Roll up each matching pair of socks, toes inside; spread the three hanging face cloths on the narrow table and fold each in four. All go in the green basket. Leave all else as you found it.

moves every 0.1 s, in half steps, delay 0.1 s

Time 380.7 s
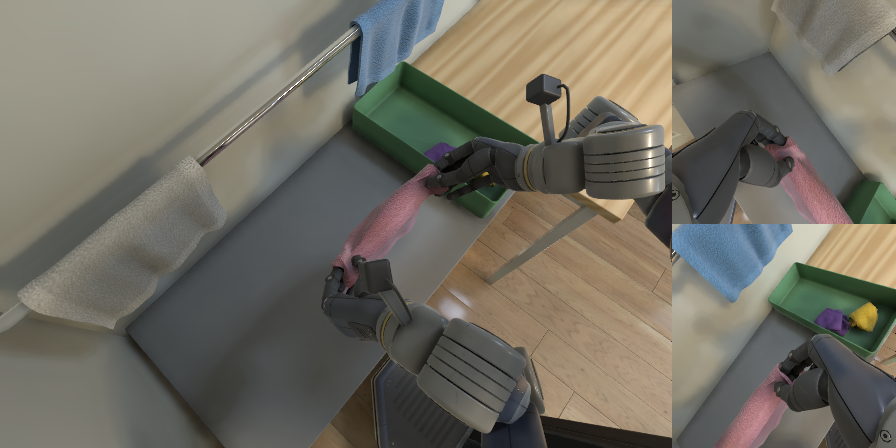C566 R533621322419557488522548585000t515542623i521555625m504555625r488551622l472552609e609627346 L502621288507558581583451527000t516458623i522443625m504445624r488448622l472447609e557647249

hold
hold
hold
hold
hold
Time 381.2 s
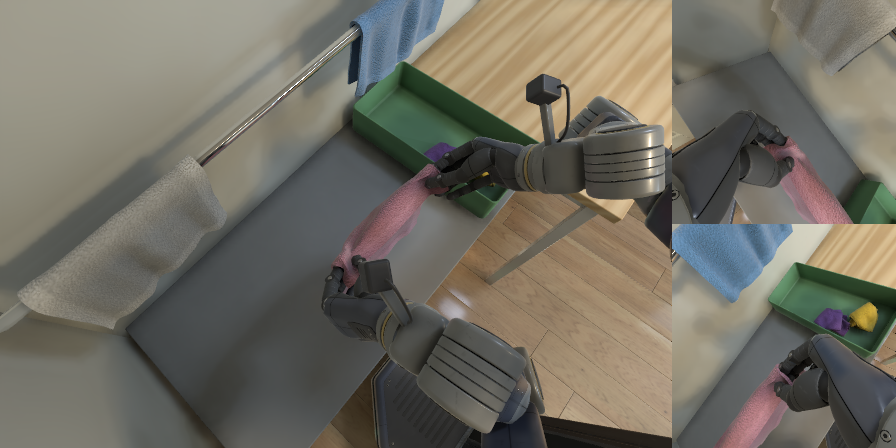C566 R533621322419557488522548585000t515542623i521555625m504555625r488551622l472552609e609627346 L502621288507558581583451527000t516458623i522443625m504445624r488448622l472447609e557647249

hold
hold
hold
hold
hold
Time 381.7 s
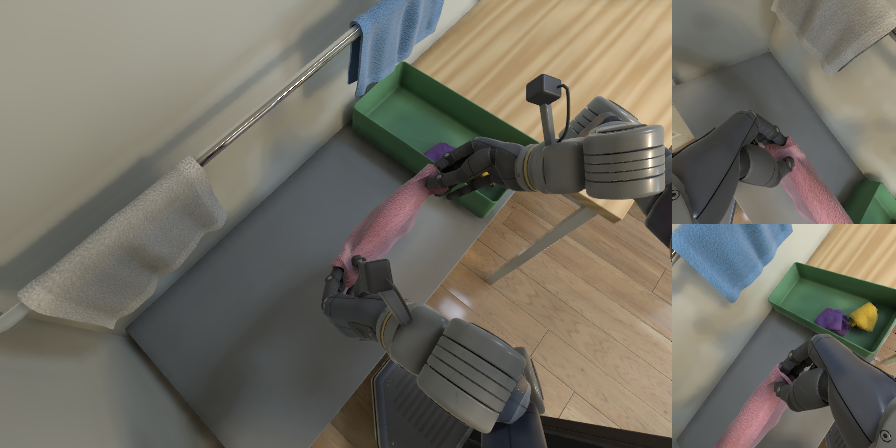C566 R533621322419557488522548585000t515542623i521555625m504555625r488551622l472552609e609627346 L502621288507558581583451527000t516458623i522443625m504445624r488448622l472447609e557647249

R492500503e507494503 L492500503501500502500
R483502511504500502500e517492503 L483502511503500505500e507498495
R475504520506500505500e519498499 L474504518506500505500e515496497
R468504527507500507500 L466506525507500507500e516494499
R459506533508500509500 L459506533508500509500e509496499
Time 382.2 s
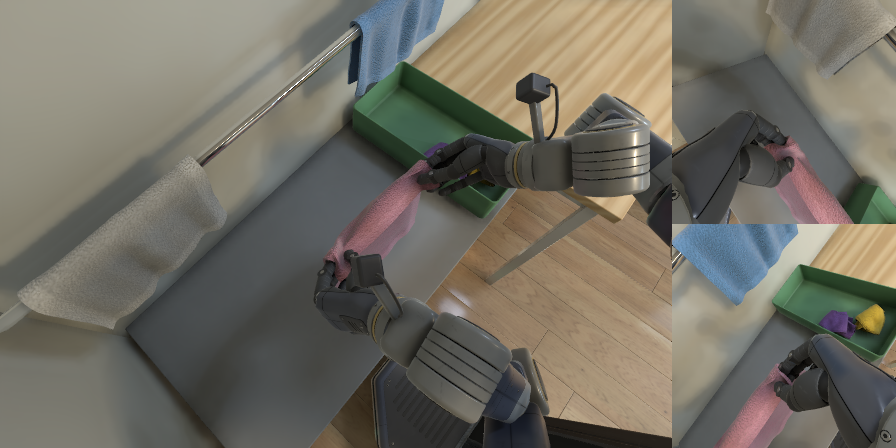C566 R529621325417555489520547586000t515542623i521555625m504555625r488551622l472552609e612626346 L497621292506556583585454525000t516458623i522443625m504445624r488448622l472447609e560646249

R453508537510500510500 L454508536511500509500e495504496
R454508539510500510500 L451510538511498509500
R454508539510500510500 L451510538510498510500
R455508540510500510500e504510492 L454510539510500510500
R455510540510500510500e502506496 L455510540510500510500
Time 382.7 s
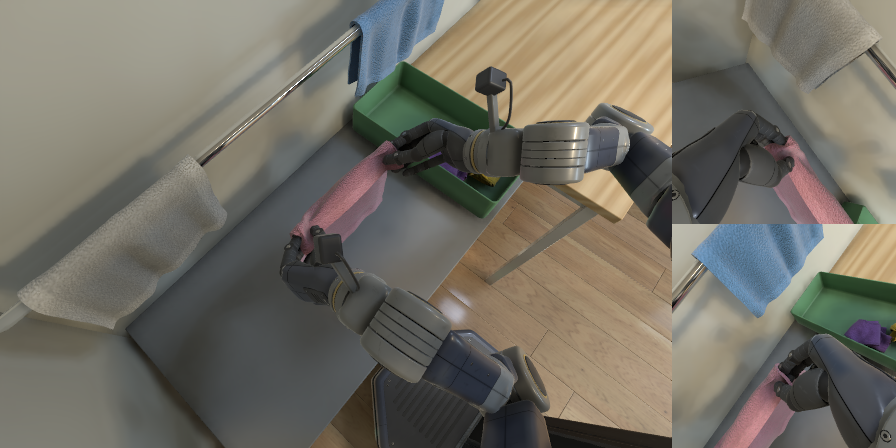C566 R516624337413548493516541590000t515542623i521555625m504555624r488551622l472552609e614630344 L484624304501549587589459522000t516458623i522443625m504445624r488448622l472447609e556648248

R454510543510500510500e499508496 L453510542510498510500
R453510542508500509500e492508496 L453510542510498510500
R457510539508500509500e489508495 L457510539510500508500
R460510534508502509500e492510496 L459510535510500508500
R465510531508502509500e491508497 L464510529508500509500
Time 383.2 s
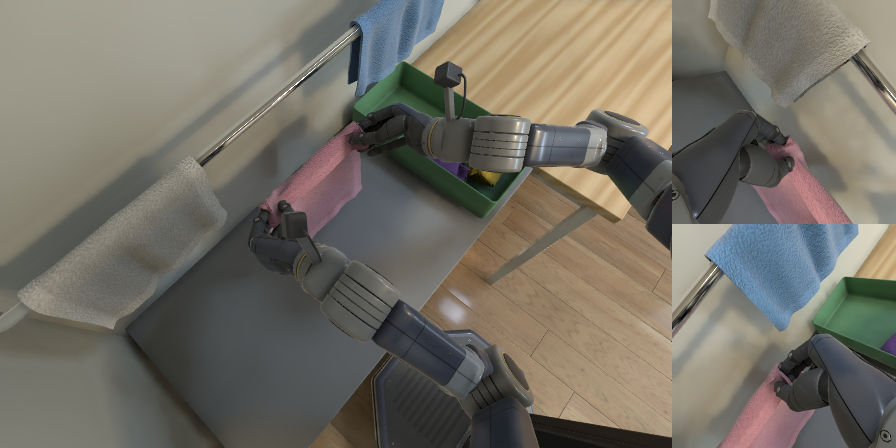C566 R503627349409541497512534593000t515542623i521555625m504554624r488551622l472552609e612632343 L471627316497541591592465518000t516458623i522443626m504445624r488448622l472447609e551649249

R469510526507500507500 L469512526507500507500
R476512521503500505500 L473512521
R481512518502500503500 L478512517502498503500
R490514510500500500500 L488514508501498502500
R499516498498500497500 L499518498498500497500
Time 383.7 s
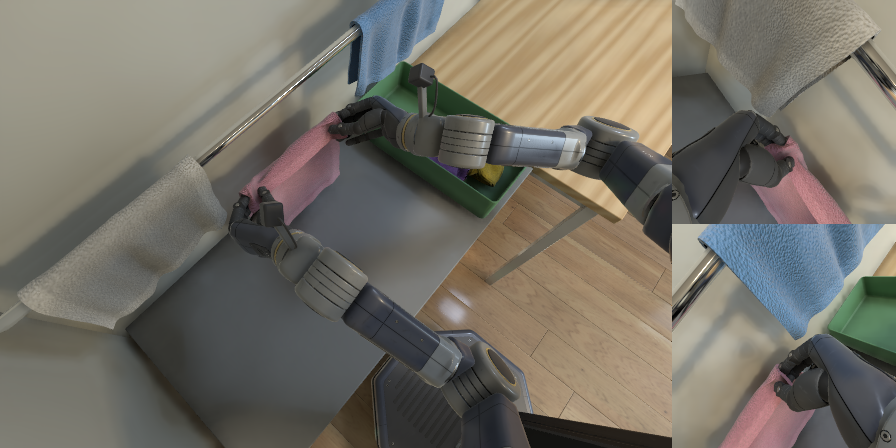C566 R495630356407537499511531594000t515542623i521556625m504554624r488551622l472552609e610634342 L464630323495537593594469517000t516458623i522443626m504445624r488448622l472447609e548650249

R508520490495500493500e502500499 L509522489494500495500
R516526484493500493500e506500498 L515526483493500493500
R520528479492502491500 L520528479492500491500
R520530476490502490500 L521528478490500490500
R522530475489500488500 L522532475488500489500
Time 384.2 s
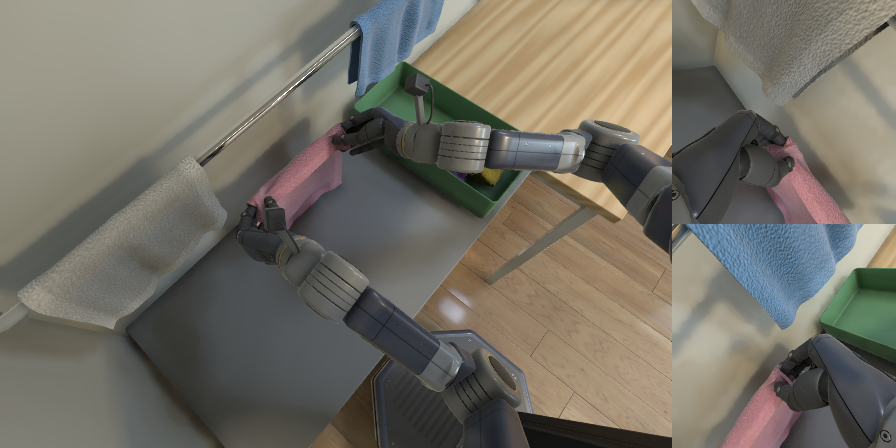C566 R499638353410543497514536592000t515542623i521555625m504554624r488551622l472552609e612635341 L467638320498543590591464519000t516458623i522443626m504445624r488448622l472447609e550652246

R525532473488500486500 L524534471487498487500
R529534471488500486500e511504495 L527534469487498487500
R531536467489500488500e513504494 L532534469488500489500
R531534467489502488500 L532534469488500489500
R530534470488502486500 L529536468487500487500
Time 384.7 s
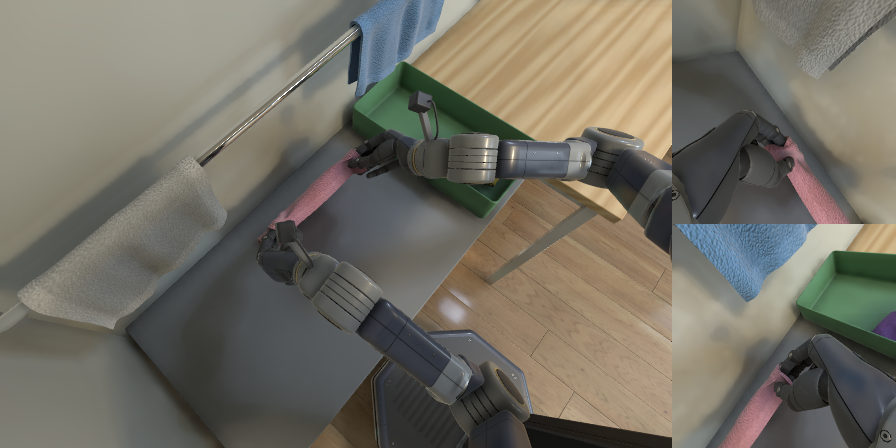C566 R507649344416554492520544587000t515541623i521555625m504554625r488551622l472552609e615638339 L476649311503555584586456526000t516458623i522443625m504445624r488448622l472447609e553655240

R529536468490500485500 L529534468487498487500
R529536468490500485500e505504494 L530534470487498487500
R529534471489502483500 L529534471487500487500
R529534471489502483500 L529536471485500489500
R527534469488500486500 L529536471485498489500e510504483
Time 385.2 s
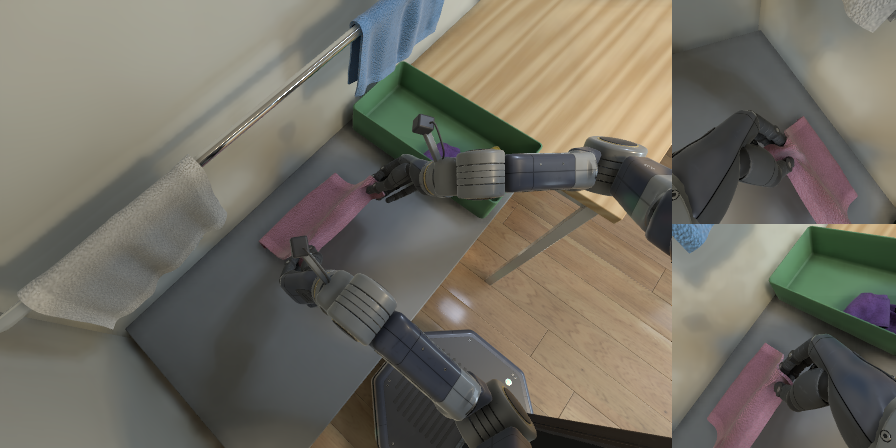C566 R515658337424563487527549583000t515542623i521555625m504554625r488551622l472552609e617640336 L484658304508563577581450532000t516458623i522443625m504445624r488448622l472447609e555657234

R529532471488500486500 L529534471485498489500e510502486
R527530472490502485500 L527532472485500489500
R527532472490502485500 L525530473487500487500
R525530473490500485500e502504496 L525530473488498489500
R524528474490500485500e502502499 L525530473486498490500
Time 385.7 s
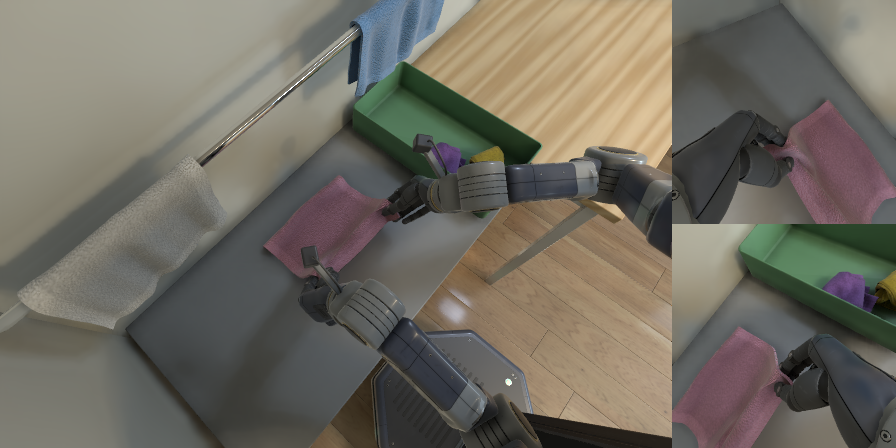C566 R523668330433571481535554577000t515542623i521555625m504555625r488551622l472552609e619642334 L492668297515572568574446540000t516458623i522443625m504445624r488448622l472447609e556659229

R523528477491502487500e499504496 L524528474486500490500
R523528477491502487500 L522526475486500490500
R523526477490500485500 L523526477488500489500
R521524478490500485500 L521524478488500489500
R518522480492500488500 L518522480489500491500
